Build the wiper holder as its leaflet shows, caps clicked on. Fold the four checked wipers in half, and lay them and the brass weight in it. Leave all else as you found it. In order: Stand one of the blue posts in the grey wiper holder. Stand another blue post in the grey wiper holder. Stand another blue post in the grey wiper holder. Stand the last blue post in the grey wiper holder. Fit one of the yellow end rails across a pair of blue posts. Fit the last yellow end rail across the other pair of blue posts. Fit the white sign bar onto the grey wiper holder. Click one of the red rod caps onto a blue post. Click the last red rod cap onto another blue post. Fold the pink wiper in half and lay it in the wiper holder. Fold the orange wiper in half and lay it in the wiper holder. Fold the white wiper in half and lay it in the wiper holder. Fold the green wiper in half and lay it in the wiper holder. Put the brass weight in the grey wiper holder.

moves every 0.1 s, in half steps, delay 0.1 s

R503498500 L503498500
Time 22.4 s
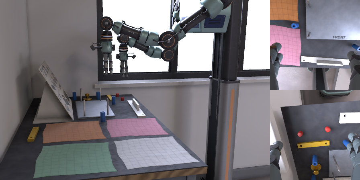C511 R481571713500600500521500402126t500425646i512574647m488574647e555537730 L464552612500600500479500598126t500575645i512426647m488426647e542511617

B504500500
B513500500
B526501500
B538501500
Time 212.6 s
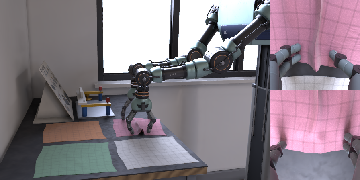C511 R502608593500599490401499488115t500433645i512565647m488565647e576537627 L506608544496600507599503517055t500537646i512465646m488464647e586531543

R500504500
R503506500
Lm500500499
R503504500t500502501
hold
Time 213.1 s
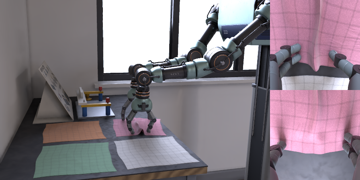C511 R501608593500599490401498488116t500432645i512565647m488565647e575536627 L506608544496600507599503517055t500536646i512465646m488465646e586531543

hold
R503506500 Lm500500501
Rt500503500m500502499
Lt500501500
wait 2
Rt500504501m500499500
Rt500509502i500495501m500493501
Rt500516503i500489502m500488502
Rt500521503i500486502m500484503
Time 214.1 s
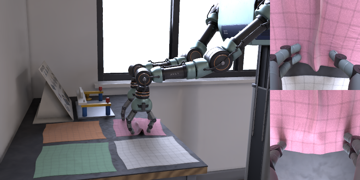C511 R501608593500599490401499488113t500433645i512563647m488565646e575536627 L506608544496600507599503517055t500537645i512465646m488465647e586531543

R503504500t500523503i500486502m500482503
Rt500528501i500484501m500477502
R501506501t500526499i500486500m500478501 Lm500499499
Rt500525498i500488499m500479500
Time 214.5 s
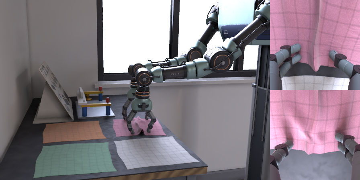C511 R501607593500599490401499488082t500450648i512545649m488553648e575536627 L506608544496600507598503517055t500537645i512465646m488465647e586531543

R503506503t500517497i500491498m500482499
Rt500508498i500495498m500485498
Rt500500499i500498498m500488498 Lm500500501
Rt500493500i500504499m500495499
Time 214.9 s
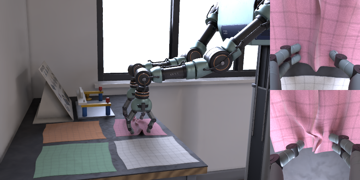C511 R501607593499599490401498488051t500470645i512535647m488541647e575536627 L506608544496600507599503517056t500537645i512465646m488464646e586531543

Rt500484501i500512500m500505500
R507504501t500480500i500516500m500511500
Rt500482500i500513500m500512500
Rt500485499m500513500
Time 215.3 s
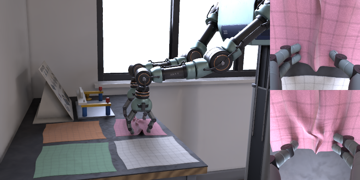C511 R501608593499599490401498488073t500455646i512547647m488542646e575536627 L506608544496600507598503517056t500537645i512465646m488464647e586531543

Rt500490499m500514500
Rm500514500
Rt500501501m500514500
Rt500504501m500514500 Lm500501499
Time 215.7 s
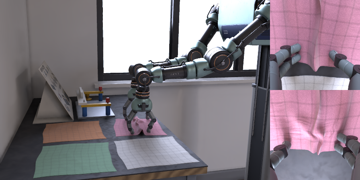C511 R502608593499599490401498488090t500443645i512551647m488548647e576537627 L506608544496600507598503517055t500537645i512465646m488464647e586531543

Rm500513499
Rt500503500m500513499
Rm500506499 Lt500501501
Rt500511500i500494500m500493500 Lm500500501
Rt500521499i500486500m500483500
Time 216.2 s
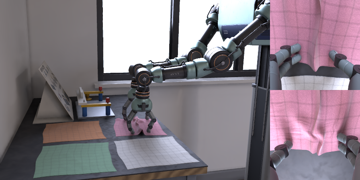C511 R502608593499599490401498488091t500446645i512551647m488556647e576536627 L506608544496600507599503517055t500537645i512465646m488465646e586531543

R501504501t500531497i500478499m500475500
Rt500528496i500480498m500476499
Ri500486498m500480498
R509506502t500512497i500486497m500478497 Lm500499500
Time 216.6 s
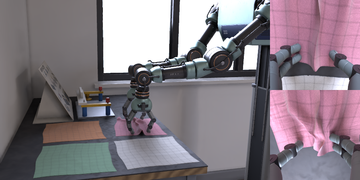C511 R501608593499599490401498488047t500473643i512533646m488541647e575536627 L506608544496600507599503517055t500537646i512465646m488465647e586531543

Rt500501500i500496499m500489498
Rt500486504i500509502m500503501
Rt500475505i500520503m500515502
Rt500477503i500518502m500516502 Lt500500499
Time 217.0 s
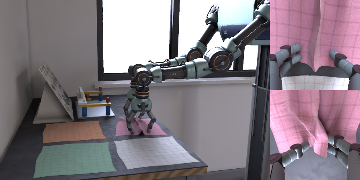C511 R501608593499599490401498488032t500478643i512526645m488529645e575536627 L506608544496600507599503517056t500537646i512465646m488465647e586531543

Rt500483501m500517502
Rt500487500m500516501
Rt500491500m500517501
Rm500518501
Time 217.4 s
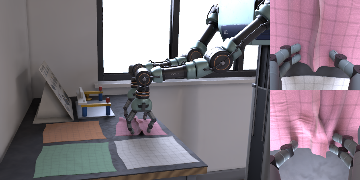C511 R502608593499599490401498488067t500456646i512543647m488536646e575536627 L506608544496600507599503517055t500537645i512465646m488464647e586531543

Rm500518501
Rt500502500i500498500m500508501
Rt500505500m500503500 Lt500501501m500501500
Rm500501500
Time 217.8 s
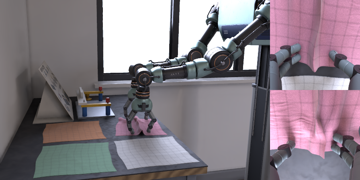C511 R502608593499599490401498488073t500451646i512543647m488540646e576537627 L506608544496600506598503517055t500536645i512465646m488464647e586531543

R501504501t500505500
Rt500505500i500496500m500496501
R501504501t500514499i500489499m500489500 Lm500501499
Rt500522497i500483498m500483498
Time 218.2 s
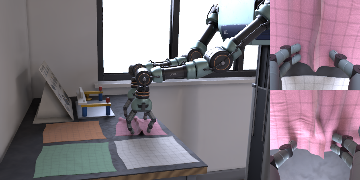C511 R501608593499599490401498488067t500456646i512541647m488539646e576536627 L506608544496600507599503517055t500537646i512465646m488464647e586531543

Rt500525494i500480496m500478496
Rt500516497i500486498m500481497 Lm500499500
Rt500506499m500487499
Rt500488504i500509503m500509503
